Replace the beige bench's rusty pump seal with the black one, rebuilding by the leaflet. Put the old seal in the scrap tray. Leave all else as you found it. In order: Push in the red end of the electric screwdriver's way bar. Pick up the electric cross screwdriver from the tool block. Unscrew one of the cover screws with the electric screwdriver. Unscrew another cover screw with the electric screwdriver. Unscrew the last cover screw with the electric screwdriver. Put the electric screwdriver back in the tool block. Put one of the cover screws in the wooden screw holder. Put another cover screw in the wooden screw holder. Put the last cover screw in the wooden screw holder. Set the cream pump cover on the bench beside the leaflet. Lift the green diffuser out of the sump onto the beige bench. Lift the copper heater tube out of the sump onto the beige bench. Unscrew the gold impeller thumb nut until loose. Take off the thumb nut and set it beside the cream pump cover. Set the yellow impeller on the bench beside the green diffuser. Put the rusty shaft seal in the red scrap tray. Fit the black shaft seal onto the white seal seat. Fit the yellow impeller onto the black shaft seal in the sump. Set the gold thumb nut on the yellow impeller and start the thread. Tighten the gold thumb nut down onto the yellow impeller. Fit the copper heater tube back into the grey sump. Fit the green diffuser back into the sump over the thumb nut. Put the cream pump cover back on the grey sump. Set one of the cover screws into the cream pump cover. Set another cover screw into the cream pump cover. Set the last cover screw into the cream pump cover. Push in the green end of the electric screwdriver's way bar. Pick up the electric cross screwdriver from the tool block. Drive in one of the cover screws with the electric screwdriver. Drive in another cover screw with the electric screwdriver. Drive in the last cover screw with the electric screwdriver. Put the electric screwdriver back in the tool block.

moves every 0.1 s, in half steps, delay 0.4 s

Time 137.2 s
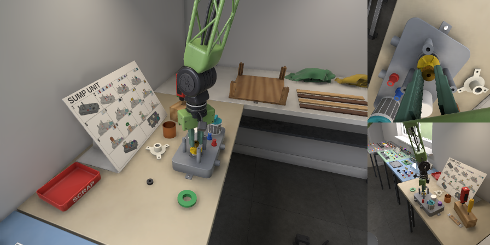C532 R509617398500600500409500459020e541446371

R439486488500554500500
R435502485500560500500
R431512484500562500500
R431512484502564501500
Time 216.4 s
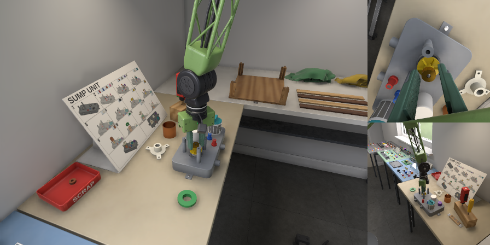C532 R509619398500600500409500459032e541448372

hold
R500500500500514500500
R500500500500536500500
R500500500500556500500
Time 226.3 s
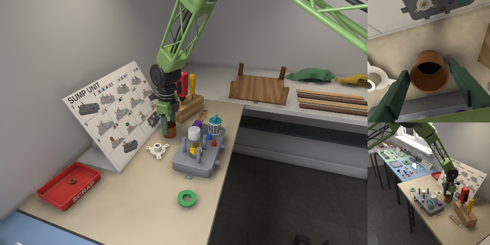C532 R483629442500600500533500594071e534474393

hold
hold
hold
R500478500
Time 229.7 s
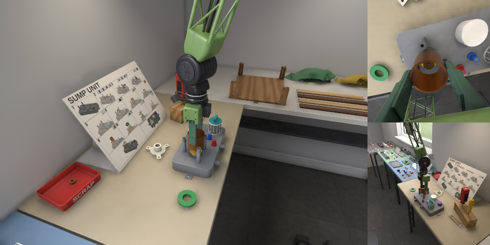C532 R509611398500600500533500594057e546440368

hold
R500502500
hold
hold
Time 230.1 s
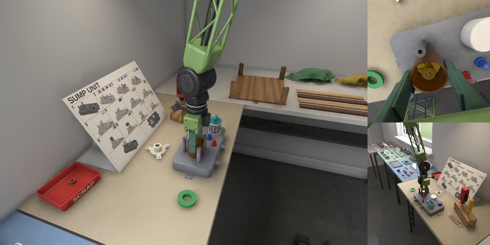C532 R509618398500600500533500594057e541447372

R500500500500500500514
hold
hold
hold
hold
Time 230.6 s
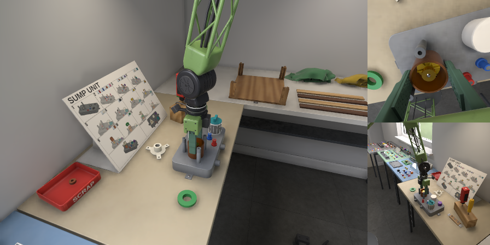C532 R509619398500600500533500594057e541447372

hold
R500482500
R500462497
R499444492
R496442479
R490462447
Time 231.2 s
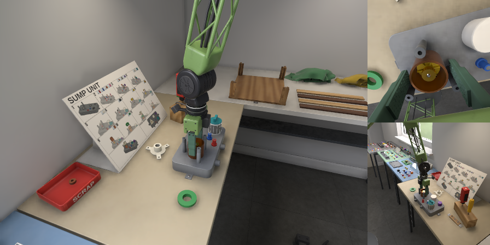C532 R509619398500600500533500594071e541447372

R484488417
R480502406
R481504404
R482510402
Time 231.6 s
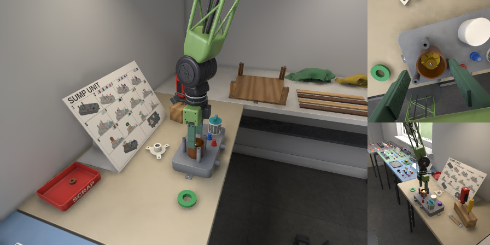C532 R509608396500600500533500594071e545439366

R483520408
R485538425
R490552444
R494564465
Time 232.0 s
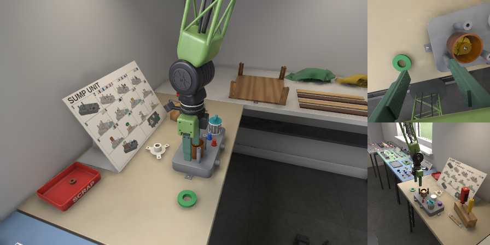C532 R505607376500600500533500594071e540436353

R496568482
R496562492
R500548497
R502524501
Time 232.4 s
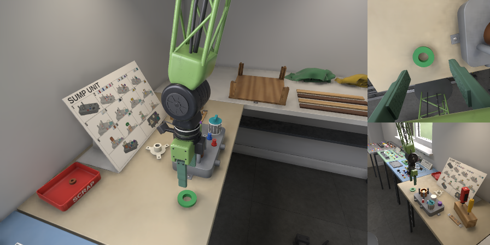C532 R502615359500600500533500594071e530440345

hold
R500500500
hold
hold
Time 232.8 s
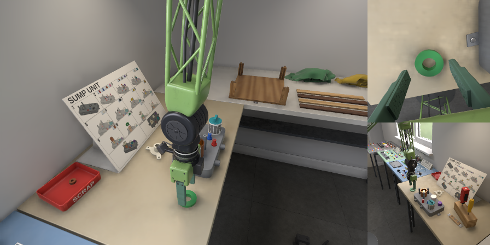C532 R501628356500600500533500594071e521451347

hold
hold
R500512500
R500524500
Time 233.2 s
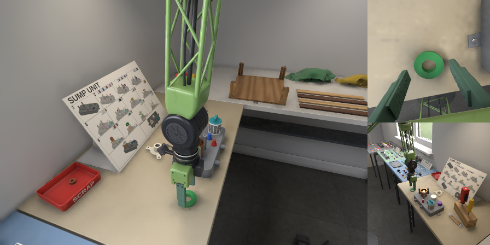C532 R501629356500600500533500594071e520452347

R500528500
R500520500
R500510500
R500504500
hold
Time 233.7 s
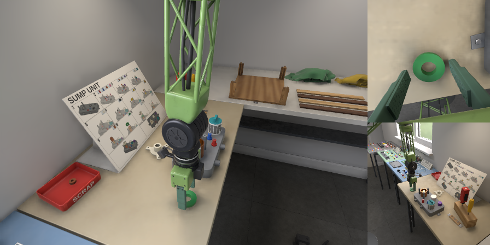C532 R501633356500600500533500594071e518455348

R500500500500502500477
hold
hold
hold
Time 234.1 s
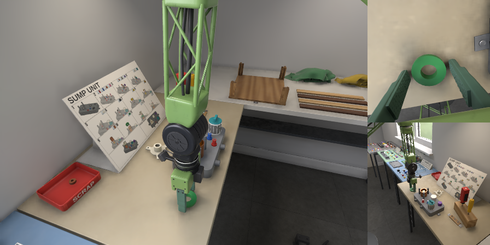C532 R501635356500600500533500594071e517457349

hold
hold
hold
hold
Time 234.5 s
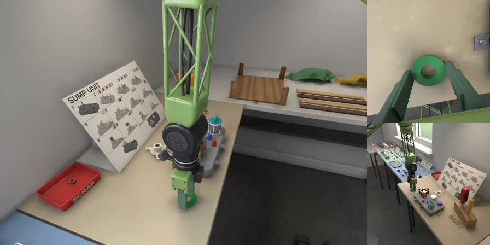C532 R501635356500600500534500594057e517457349

R500476500
R500450500
R502428501
R501420506
R504418518
R507424536
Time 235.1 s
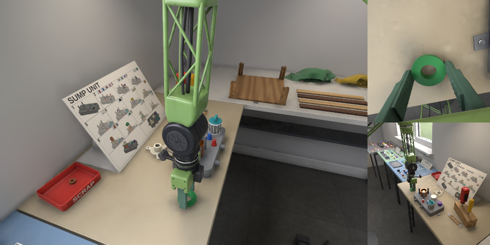C532 R501633357500600500534500594057e518455348

R512442563
R515460585
R518480598
R520494602
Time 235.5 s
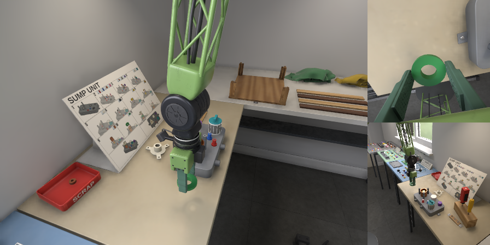C532 R502616358500600500534500594057e529441344

R520500604
R520504599
R513514571
R507522541
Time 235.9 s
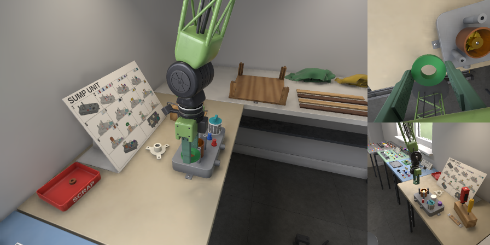C532 R505606376500600500534500594057e541435353

R502516517
hold
hold
hold
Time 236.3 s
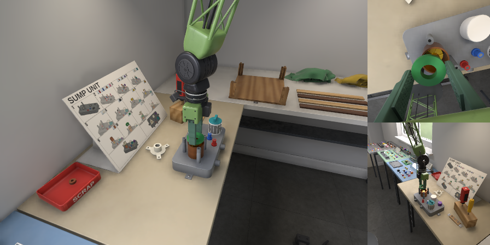C532 R509607396500600499534501594057e546439366

hold
hold
hold
R500508500
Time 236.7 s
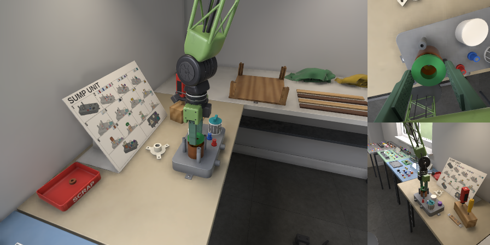C532 R509609398500600500534500594057e545440368

R503514500
R503514500
R500510500
R498508499
R498510499
hold
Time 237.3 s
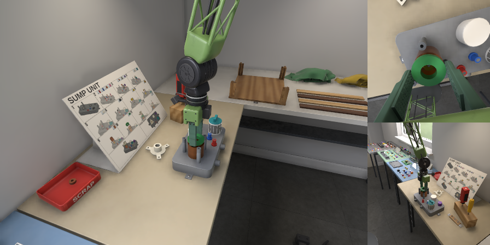C532 R509611398500600500534500594057e545442369

hold
R500504500
R500502500
hold
